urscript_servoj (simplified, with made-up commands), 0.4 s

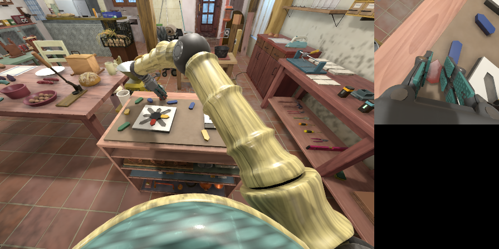R joints 114 -13 31 53 126 84 126, 931 40 66, 7 -53 -85, -99 -13 1, 28. Torso joints 542. Head -9 45. Camera 131 -12 553, 70 -11 -71, -15 -99 0
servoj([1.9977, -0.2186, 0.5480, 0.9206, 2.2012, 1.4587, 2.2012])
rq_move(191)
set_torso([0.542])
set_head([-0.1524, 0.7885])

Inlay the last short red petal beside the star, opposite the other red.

servoj([2.1260, -0.1701, 0.5942, 1.1619, 2.1219, 1.3077, 2.1082])
rq_move(255)
